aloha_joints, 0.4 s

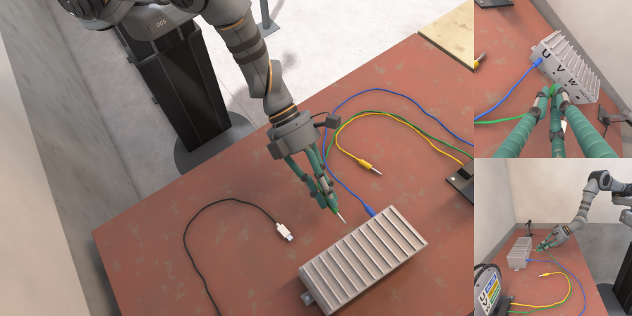R joints 58 -90 70 92 57 -44 85, 704 63 80, 79 -3 -61, 61 -2 79, 17. Torso joints 879. Camera 879 -147 789, -48 12 -87, 52 84 -16
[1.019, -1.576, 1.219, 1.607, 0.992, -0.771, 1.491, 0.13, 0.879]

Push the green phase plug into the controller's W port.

[1.095, -1.538, 1.293, 1.546, 0.811, -0.753, 1.550, 0.00, 0.879]
